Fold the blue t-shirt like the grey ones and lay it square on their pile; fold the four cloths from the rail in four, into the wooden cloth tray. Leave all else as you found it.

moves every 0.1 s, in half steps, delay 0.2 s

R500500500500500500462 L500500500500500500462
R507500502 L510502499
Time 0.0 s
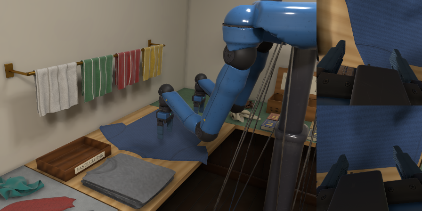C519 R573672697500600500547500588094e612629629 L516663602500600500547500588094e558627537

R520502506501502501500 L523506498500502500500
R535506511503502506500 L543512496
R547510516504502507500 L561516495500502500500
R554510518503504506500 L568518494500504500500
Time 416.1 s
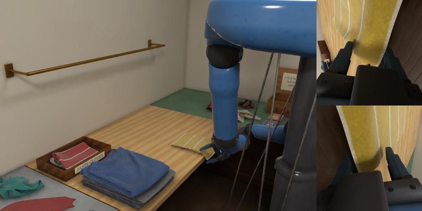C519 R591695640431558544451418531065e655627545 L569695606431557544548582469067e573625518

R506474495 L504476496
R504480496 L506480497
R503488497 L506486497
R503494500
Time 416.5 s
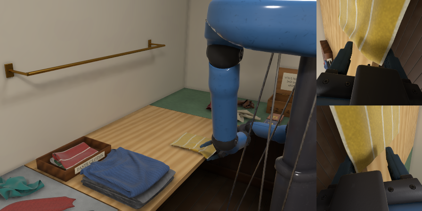C519 R592689639431558544451418531065e656628542 L570690605431557545548582469067e571626516

hold
hold
hold
R503500497501500501460 L503502497500500500460
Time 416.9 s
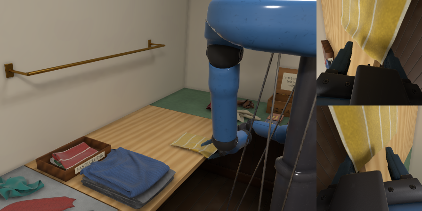C519 R593688639431558544451418531065e657628541 L571688605431557545548582469067e571626515

R507502496500500503460 L506504495500500500460
R509504495499500501460 L509504495500500500460
R509506495500500500460 L509504495500500500460
R507506496500502500460 L509504495500500500460
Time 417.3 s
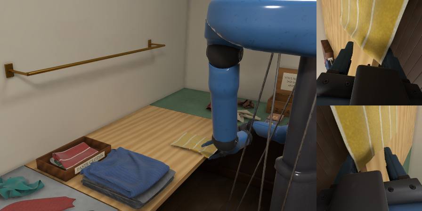C519 R594688638431557544452418531053e657628541 L571688604431557545548582469057e572626515

R509506495500502500469 L509504495500500500465
R507504493 L509504495
R506504495 L506504495
L504504496
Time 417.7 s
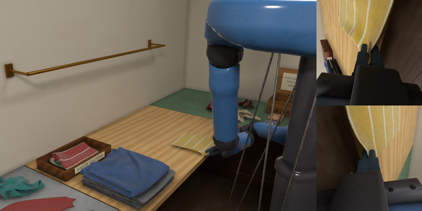C519 R595690637431557545452418531003e658628539 L573690603431557545548582469004e572626515

R501502499 L501502499
hold
hold
hold
R497490503497500497500 L497488503497500497500
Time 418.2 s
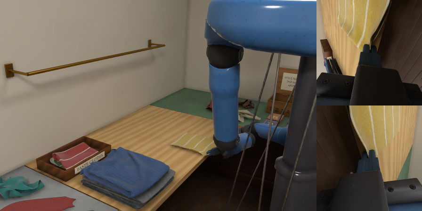C519 R596690637431557545453418531003e658629539 L574690603431557545548582469003e573626515

R493474507497500494500 L491474505497500494500
R485456511496498493500 L484458509496500493500
R481446512495498491500 L480446513495500491500
R478442515493500490500 L477442516495500491500
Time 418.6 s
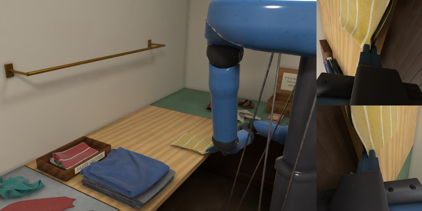C519 R595686638432559544450419532003e658629539 L573686603433560544550580468003e571626514

R477444516493502490500 L475444517493500493500
R475446517495504491500 L474446519493502493500
R474446522495504491500 L471446521496504493500
R472448523495504491500 L468448521496504493500
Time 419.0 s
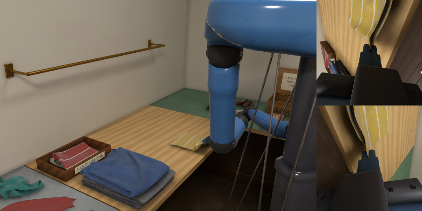C519 R590674641437566541445425536003e656628542 L568674607437566541555575463003e568627512

R471448521495504491500 L469448523493504493500
R474448519495504491500 L469448526493506493500
R480448516493506493500 L469448526496506493500
R485446514495508494500 L471446521496508493500
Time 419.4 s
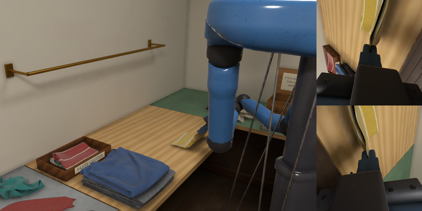C519 R584662646443572541442430541003e651626549 L561662612443572540558570458003e566627514

R488444508496512496500 L472444523496512496500
R491442505496516496500 L472444523497514497500
R491444505496516496500 L472444523497516497500
R493442507496516496500 L472442523496516496500
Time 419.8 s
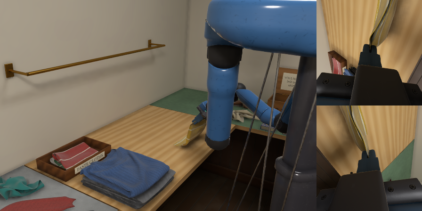C519 R581650648449575542442434549003e647624554 L555650618450575542558566451003e565626518

R497442506496516496500 L475442523496516496500
R498442504496516496500 L484442521497516497500
R500442503497518497500 L491440517497518497500
R504440499501522499500 L498440515500522500500
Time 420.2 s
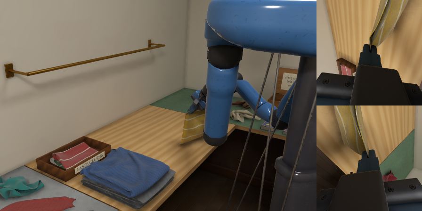C519 R580637650457578545447438557003e643621558 L549637623458578546553563443003e563625523

R510440496503526500500 L504440516503526503500
R517440489504528502500 L505440514504528502500
R523440484506530503500 L506440516504528502500
R531442480504530502500 L508440517506528503500
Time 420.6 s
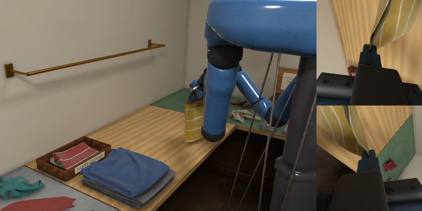C519 R581624649466578553458437565003e639619561 L549624626466578553542563435003e562623528

R533442477504528502500 L509440519506528503500
R531452480503522503500 L509454516503524503500
R522468485501516501500 L505466512501516501500
R512484492 L503482506503508500500
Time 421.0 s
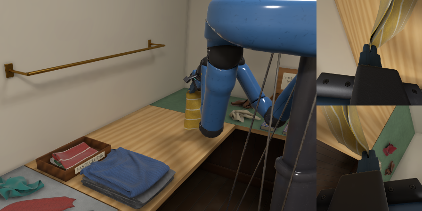C519 R588611645477575562474434570003e637619560 L550611630477575562526566430003e561621534

hold
hold
hold
hold
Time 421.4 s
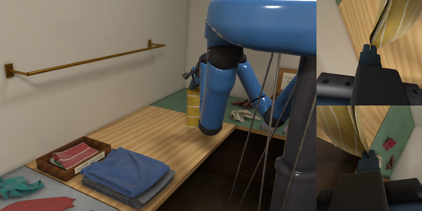C519 R590608643480575563477434571003e636619560 L551608631480574564522567429003e560620536

B501501502
B504505510
B508511522
B512518534
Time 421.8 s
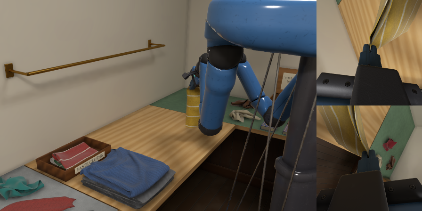C519 R589608643480575563477434571003e636619560 L550608631480574564523567429003e560620536

R490500501501502499500 B515524545
R489500500 B519529554
B521533562
B523537569
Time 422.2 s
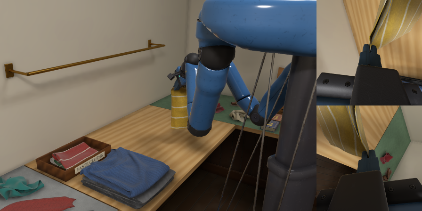C519 R562608642473574561469433568003e621619564 L525608625472574561531567432003e547620533

B524539573
L500498497500500500500 B525540575
B524540575
B524539574
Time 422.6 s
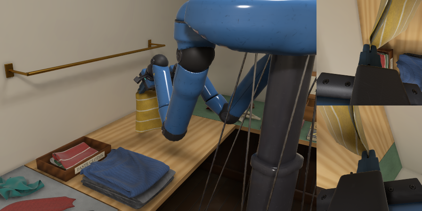C519 R511608631461574554456433560003e587619567 L479608607460574554544567440003e522620522

L502498496 B523537570
B522534564
B519530556
B516524547
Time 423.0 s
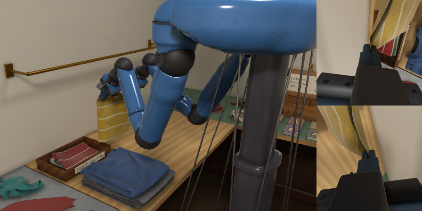C519 R463608609450575544443433548003e551619563 L436608578450575544557567452003e498620504

B512519536
B509512525
R507498502499498501500 B504506513
R507498505
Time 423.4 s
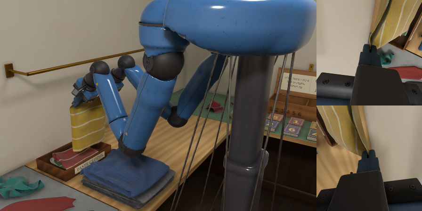C519 R437608590445574537437433541003e528619556 L415608556444575537563567460003e484620490

hold
hold
hold
hold
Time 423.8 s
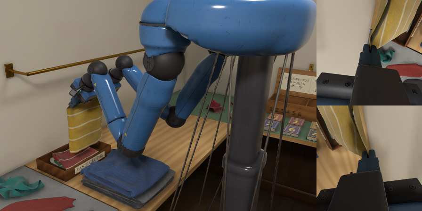C519 R436608589443574535437433540003e525619555 L414608554443574536563567460003e482620488

hold
hold
hold
hold
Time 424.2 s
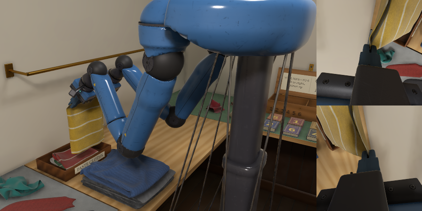C519 R435608588443574535437433540003e525619555 L413608554444574536563567460003e482620488

hold
hold
hold
hold
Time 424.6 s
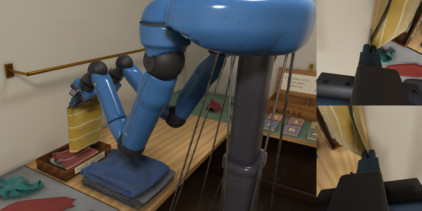C519 R436608589443574535437433540003e525619555 L414608554444574536563567460003e482620488

hold
hold
hold
hold
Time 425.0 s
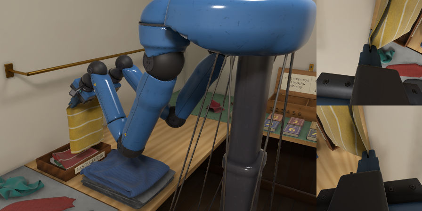C519 R436608589443574535437433540003e525619555 L414608554444574536563567460003e482620488

hold
hold
hold
hold
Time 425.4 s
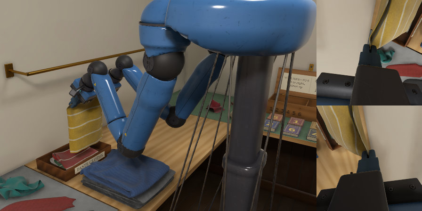C519 R436608589443574535437433540003e525619555 L414608554444574536563567460003e482620488

hold
hold
hold
hold
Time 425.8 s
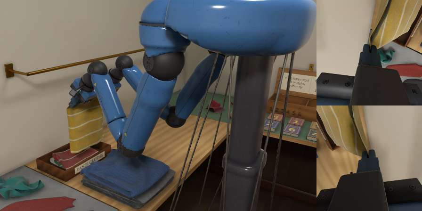C519 R436608589443574535437433540003e525619555 L414608554444574536563567460003e482620488

R497508503 L497508503
R493518504499500499500 L494518505499500499500
R488530508499500496500 L491530508497500497500
R485538511497498494500 L488536508497498494500
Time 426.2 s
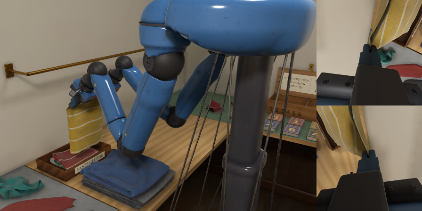C519 R435609589444575535437433540003e526619555 L413609555444575536563567460003e482620488

R487542509496498496500 L488542508497498494500
R491542508496500496500 L491542508497500494500
R494544505497500494500 L494546505497500494500
R496546504497500494500 L496546504496500496500
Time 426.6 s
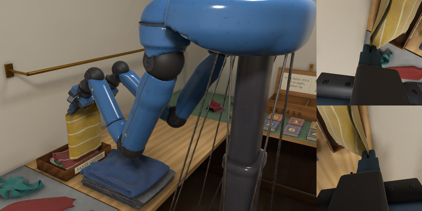C519 R432618591446577533434437541003e526620556 L411618557446578533566563459003e482620487

R496544504499500496500 L496544501496500496500
R493540504497500497500 L493540504499500496500
R487532509497500497500 L487532509499500496500
R478524515 L478522515
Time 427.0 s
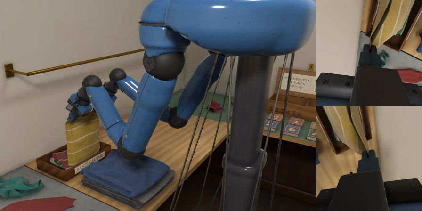C519 R431628592449580532432440542003e528620556 L409628558449580531568560457003e483621486

R469518520499500499500 L469516520
R462514524499500499500 L464516523499500499500
R462514524 L462516524
R464516523500500497500 L462514524
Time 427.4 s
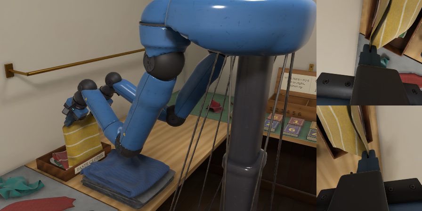C519 R425633596451581531431442543003e525619557 L404633561451581531569558457003e481619487

R465516521 L464516523499500499500
R469516520499500499500 L465518521
R471518519499502499500 L468518521501502499500
R469518520 L469518520501502499500
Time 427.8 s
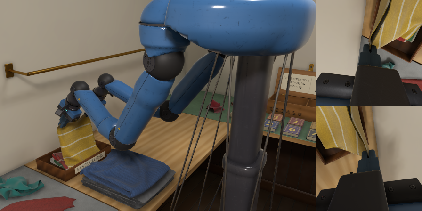C519 R417637601452582530430443544003e518615560 L395637567452582530570557456003e475615492

R469520520 L469520520
R471524519 L469522520
R471524519 L471524519
R472524517 L472526517
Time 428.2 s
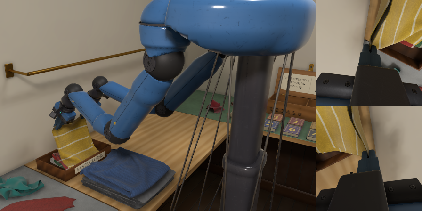C519 R410642606453583530430444545003e513610563 L388642572453583530570556456003e470610496

R478520515 L477520513
R484514509500500500500 L484514509
R493506504
R500500500 L500500500
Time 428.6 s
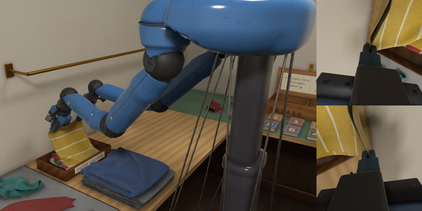C519 R405647609453583530430444545003e508606566 L382647575453583530570556456003e466606499

hold
L501498499499502499500
hold
hold
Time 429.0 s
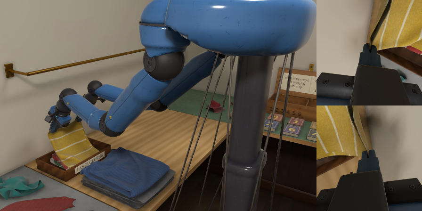C519 R404648610453583530430444545003e507605566 L382648575453583531570556455003e465605500

L500500500
hold
hold
R501508499499500499500 L500508500
R501520499497500497500 L501520499499498499500
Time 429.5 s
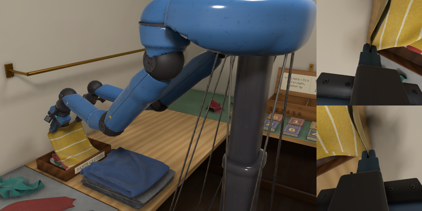C519 R404648610453583530430444545003e507605566 L382648575453583531570556455003e465605500

R503530497497500497500 L503532497497498497500
R506536495496500496500 L506538497497500497500
R512536492497500494500 L513536493496500496500
R516530491497500494500 L517530489497500494500
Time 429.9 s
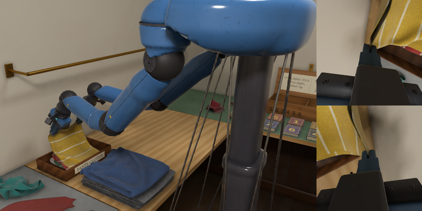C519 R404652609454584529430445545003e507605566 L382652575454584529570555455003e465605500

R526526484496500496500 L526526484497500494500
R532522479496500496500 L532524481496500496500
R532524479497500494500 L533526480496500496500
R532526481497500494500 L532524481497500494500
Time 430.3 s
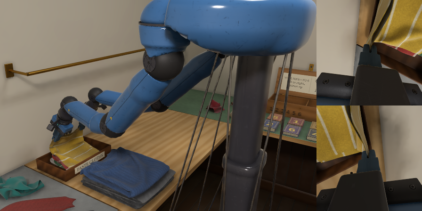C519 R408659607457586527428449547003e509606565 L386659573457586528572551454003e466607499

R530528483496500496500 L530526483497500494500
R528528483496500496500 L528530483496500493500
R526528484497500494500 L526530484
R526530484497500494500 L526530484496500496500
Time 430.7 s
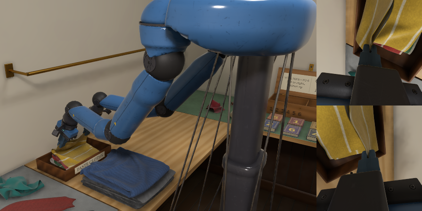C519 R415665603460588525426453548003e514611563 L393665569460588525574547452003e471611495

R525530485 L525530485
R523528487 L523528487
R520524489 L520524489
R514518492 L514516492
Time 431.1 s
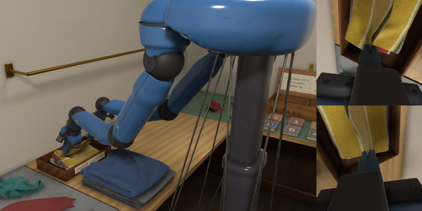C519 R420672599463590523424457549003e518614561 L398672566463590523576544451003e474614493

L507508496
R501502499 L501502499
hold
hold
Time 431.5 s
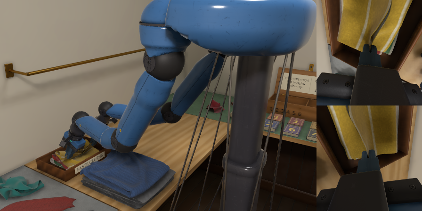C519 R423676597463590524424456549003e521616560 L402676564463590523575544451003e476616491

R506508497500502500500 L504508499500502500500
R513516493500504500500 L509516495501504499500
R514520492500506500500 L510520493501504499500
R513516493 L509518495501504499500
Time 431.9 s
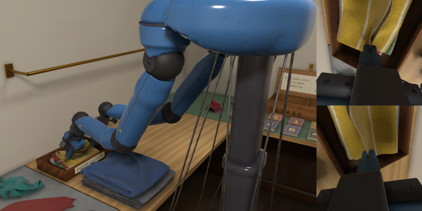C519 R424676597464590524425457549003e521617560 L402677564463590523575544451003e476616490

R509510495500502500500 L506510497
hold
hold
hold
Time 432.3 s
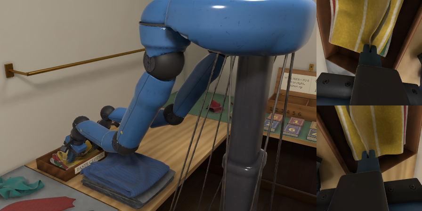C519 R427680596464590525426456552003e524618558 L404680563464590525574544449003e478617489

R501500501500500500512 L500500500499500501512
hold
R500498500
hold
hold
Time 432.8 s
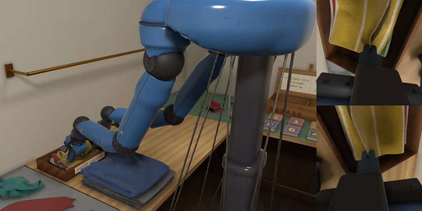C519 R427680596464590525426456552009e524618558 L403680563464590525574544449003e478617489

hold
hold
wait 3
R506488495 L506488497
R513476491 L512474492
